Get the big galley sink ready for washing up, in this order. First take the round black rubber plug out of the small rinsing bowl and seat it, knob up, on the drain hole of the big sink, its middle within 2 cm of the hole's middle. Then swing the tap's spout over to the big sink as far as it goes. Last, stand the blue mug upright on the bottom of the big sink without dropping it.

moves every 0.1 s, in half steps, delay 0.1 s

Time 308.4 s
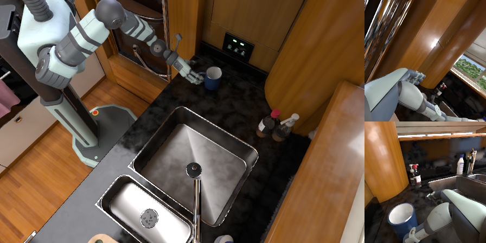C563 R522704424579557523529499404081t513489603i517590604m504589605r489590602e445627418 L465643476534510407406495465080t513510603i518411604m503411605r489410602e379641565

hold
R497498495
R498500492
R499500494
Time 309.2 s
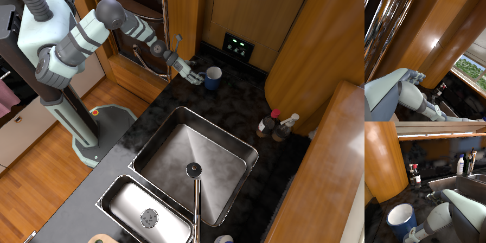C563 R523704423579557523529499404081t513489603i517590604m504589605r489590602e445627418 L465643476534510407406495465080t513510603i518411604m503411605r489410602e379641565

R532522502
R542528503
R548532506
R548532510
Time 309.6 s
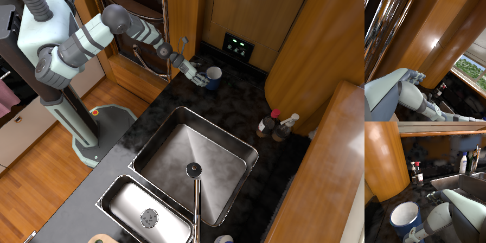C563 R530709424578558523529499404081t513489603i517590604m504589605r489590602e448633419 L465643477534510407406495465080t513510603i518411604m503411605r489410602e379641565

R543530509
R533526508
R524518504
R515510502
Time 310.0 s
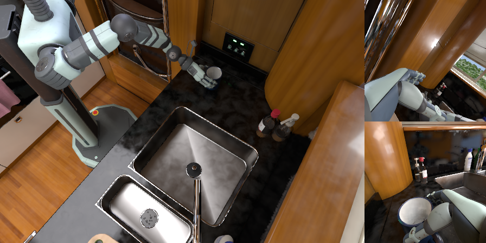C563 R539716427578558523529499404081t513489603i517590604m504589605r489590602e452643421 L465643477534510407406495465080t513510603i518411604m503411605r489410602e379641565

R507504500
hold
hold
hold
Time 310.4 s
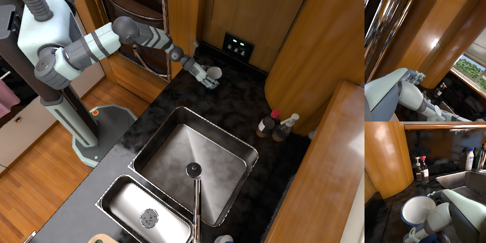C563 R541717427578557523529499404081t513489603i517590604m504589605r489590602e453646421 L465643476534510407406495465080t513510603i518411604m503411605r489410602e379641565

Rt500503501i500492501m500496500r500496500
Rt500505501i500490501m500495500r500495500
Rm500495500r500495500
Rt500499499m500495500r500495500
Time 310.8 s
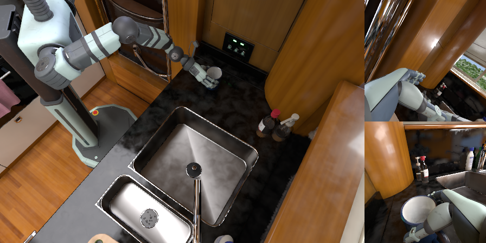C563 R541717427578557523529499404079t513492604i517582605m504586605r490586602e453646421 L465643477534510407406495465080t513510603i518411604m503411605r489410602e379641565

Rt500497499m500495500r500495500
Rm500495500r500495500
Ri500500501m500495500r500495500
Rm500495500r500495500
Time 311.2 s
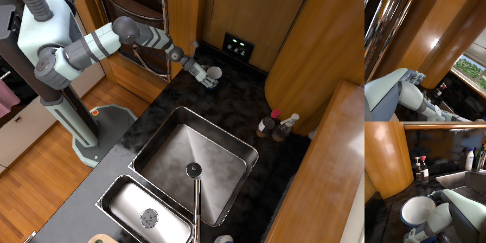C563 R541717427578557523529499404077t513490603i517581605m504580605r490580602e453646421 L465643476534510407406495465080t513510603i518411604m503411605r489410602e379641565

Rt500509502i500495501m500499500r500494500
Rt500517503i500490500m500497500
Rt500525503i500486500m500495500
Rt500526502i500486500m500493500r500496500
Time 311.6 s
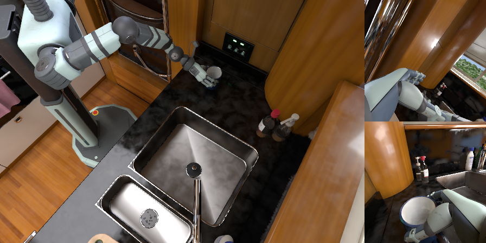C563 R541717427578557523529499404072t513494604i517578605m504578605r490576602e453646421 L465643477534510407406495465080t513510603i518411604m503411605r489410602e379641565

hold
Rm500493500
Rt500523502
hold
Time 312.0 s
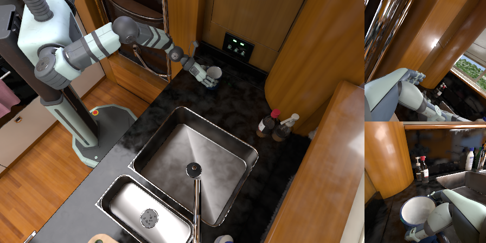C563 R541717427578557523529499404071t513495604i517578605m504578605r489576602e453646421 L465643477534510407406495465080t513510603i518411604m503411605r489410602e379641565

hold
hold
hold
hold
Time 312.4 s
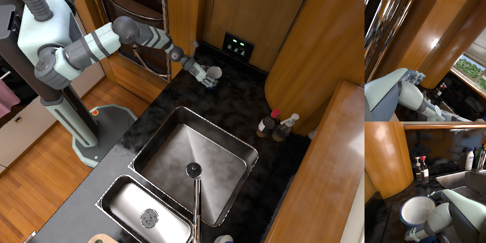C563 R541717427578558523529499404071t513495604i517578605m504578605r489576602e453646421 L465643477534510407406495465080t513510603i518411604m503411605r489410602e379641565

R495488496
R490470495503502501500
R489452481
R489444455502504499500
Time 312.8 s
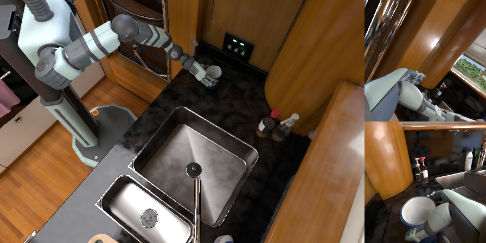C563 R540713426578558523528500404071t512495604i517578605m504578605r489576602e452643421 L466643476534510407406495465080t513510603i518411604m503411605r489410602e379641564

R495456426502508499500
R502476403500510500500
R506490391500510500500
R507494388500510500500
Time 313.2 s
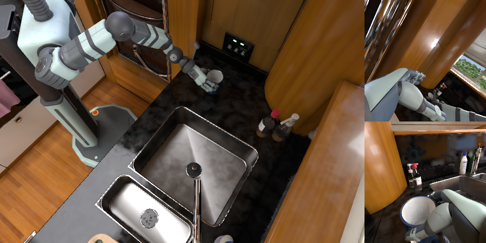C563 R540706410580557519523501403071t512495604i517578605m504578605r489576602e452634412 L465643476534510407406495465080t513510603i518411604m503411605r489410602e379641565

R505496389500510500500
R505494389500512500500t502523502i500485501r501495500
R505492389500512500500
R505494389500510500500
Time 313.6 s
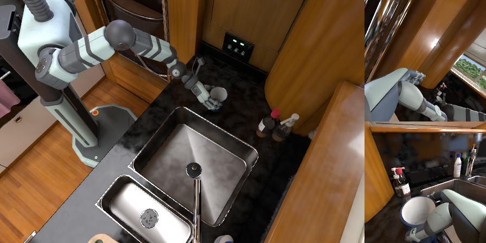C563 R542706387581558513515501401071t512495604i517578605m504578605r489576602e454632400 L465643476534510407406495465080t513510603i518411604m503411605r489410602e379642565

R505494389500510500500
R506496391500512500500
R505508394499512498500
R505530401500510500500
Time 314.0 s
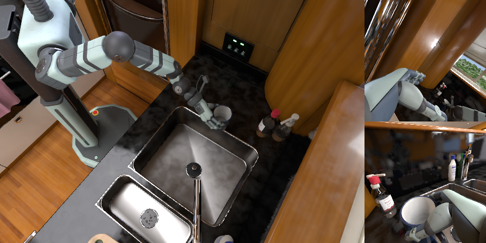C563 R543706364581558506507501400071t513495604i517578606m504578605r490575602e454632387 L465643476534510407406495465080t513510603i518411604m503411605r489410602e379642565

R505554415500508500500
R502578433500508500500
R499594452500506500500e527586495
R498600466500504500500
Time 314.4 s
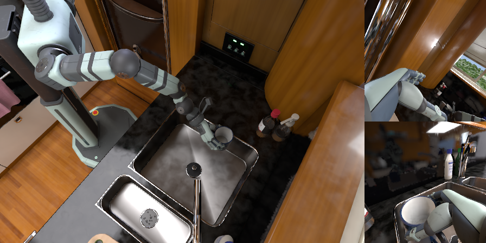C563 R545719347582558501501501400071t513495604i517578606m504578605r490575602e458642380 L465643476534510407406495465080t513510603i518411604m503411605r489410602e379641565

R497602476
R496604482499502498500
R496598486
R495588489
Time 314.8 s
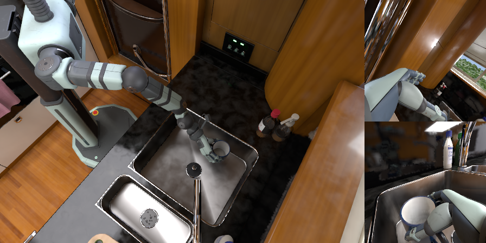C563 R545742342582558500499500400071t513495604i517578606m504578605r490575602e462662379 L465643476534510407406495465080t513510603i518411604m503411605r489410602e379642565

R496566493
R495544496
R496522498t502522502i499485500
hold
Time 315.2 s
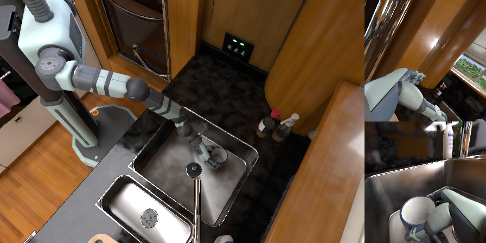C563 R545755341582558500499500400071t513495604i517578606m504578605r490575602e461678380 L465643476534510407406495465080t513510603i518411604m503411605r489410602e379642564

hold
hold
hold
hold
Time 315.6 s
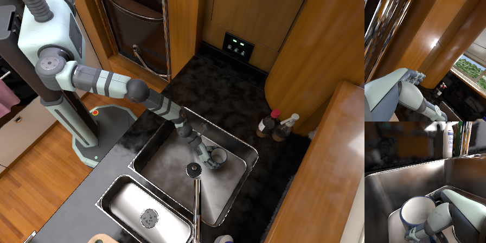C563 R545756341582558500499500400071t514495604i517578605m504578605r490575602e461680380 L465643476534510407406495465080t513510603i518411604m503411605r489410602e379642565

R497496502
R498496504t500522502i500485500r500496500
hold
hold
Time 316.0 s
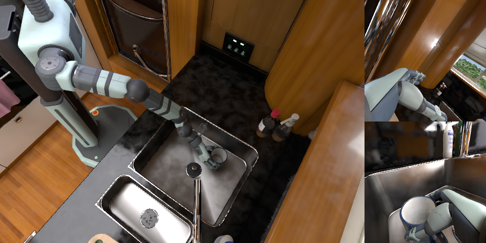C563 R545756341582557500499500400071t513495604i517578605m504578605r489575602e461680380 L465643476534510407406495465080t513510603i518411604m503411605r489410602e379642565

hold
R497498499
R496502500
R496506500
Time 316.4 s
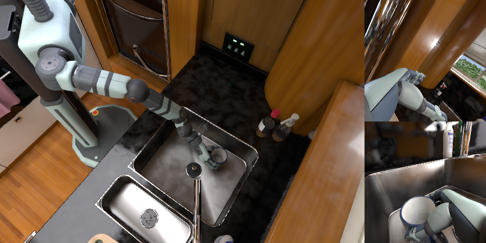C563 R545756341582558500499500400071t513495604i517578605m504578605r489575602e461680380 L465643476534510407406495465080t513510603i518411604m503411605r489410602e379642565

R497508499
R497508499t499521502
R496510500
R498508501
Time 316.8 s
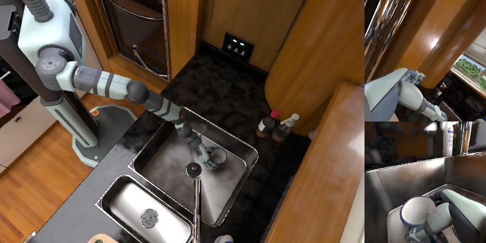C563 R545758341582557500500500400071t513494604i517578605m504578605r489575602e460683380 L465643476534510407406495465080t513510603i518411604m503411605r489410602e379642565

R496496500
hold
hold
hold
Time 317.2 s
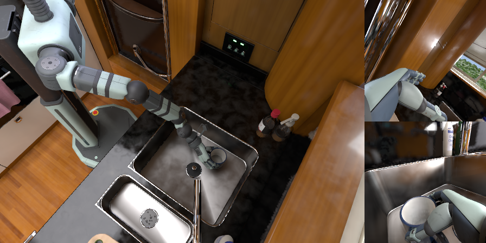C563 R545758341582558500499500400071t512494604i517578605m504578605r489575602e460683380 L465643476534510407406495465080t513510603i518411604m503411605r489410602e379642565

hold
hold
R497498499t501518502i500488500m500494499
Rt500507501i500495500m500498500r500498500
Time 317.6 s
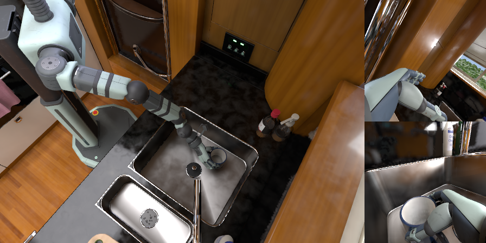C563 R545758341582558500499500400071t512494604i517578605m504578605r489575602e460683380 L465643476534510407406495465080t513510603i518411604m503411605r489410602e379642564

Rt499500500i500501500m500501500r500501500
Rt499500500
Rt500500501i500501500m500501500r500501500
Rt501500500i500501500m500501500r500501500
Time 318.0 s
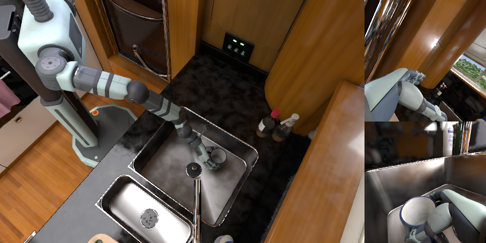C563 R545758341582557500499500400075t511492603i517580605m504579605r489576602e460683380 L465643476534510407406495465080t513510603i518411604m503411605r489410602e379642564

Rt501499500i500502500m500503500r500503500
Rt501498499i500507500m500508500r500508500
Ri500508499m500510500r500509500
Rm500507500r500510500
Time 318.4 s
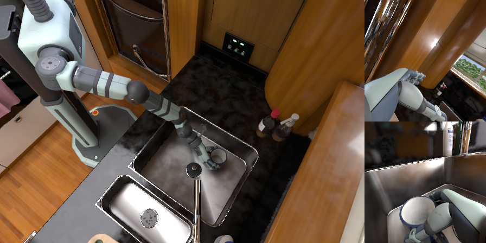C563 R545758341582557500499500400081t512490603i517586605m504585606r489582602e460683380 L465643476534510407406495465080t513510603i518411604m503411605r489410602e379642564

hold
Rt500500501
hold
hold
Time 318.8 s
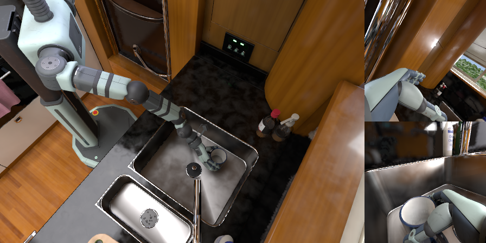C563 R545758341582558500499500400081t512488603i517587605m503590606r489590602e460683380 L465643476534510407406495465080t513510603i518411604m503411605r489410602e379642564

Ri501502499
Rt500502501
R498496501i501503499
R494482501t501502501
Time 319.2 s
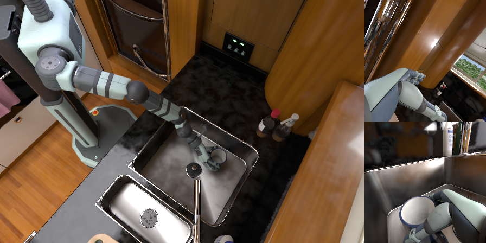C563 R545758341582558500499500400081t512489603i518587605m503590606r489590602e460683380 L465643476534510407406495465080t513510603i518411604m503411605r489410602e379642564

R487462501i500504499
R477438500t501500500i500502499
R467420504t500499500i499500500
R454410509
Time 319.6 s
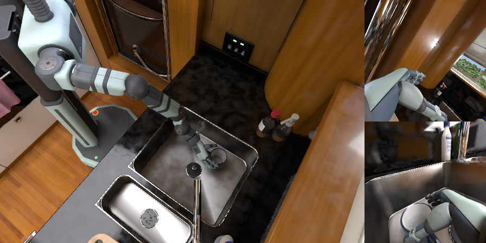C563 R542749341582557500499500400081t513490604i518590604m503590606r489590602e461673379 L465643476534510407406495465080t513510603i518411604m503411605r489410602e379642565

R440412518i500499501
R432416523
R427422526e477406500
R425424527e472412503
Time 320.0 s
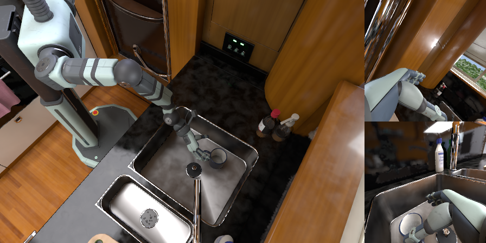C563 R529731345582557500499500400081t513489603i518589604m503590606r489590602e459649376 L465643476534510407406495465080t513510603i518411604m503411605r489410602e379642565

R425424527e467418504
R431430526
R441438522
R456454515
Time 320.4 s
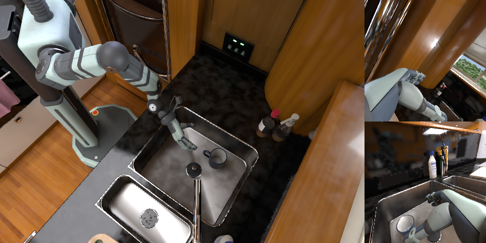C563 R514716350582557500499500400081t513489603i518589604m503590606r489590602e452631376 L465643476534510407406495465080t513510603i518411604m503411605r489410602e379642564

R469470510
R483484506
hold
hold
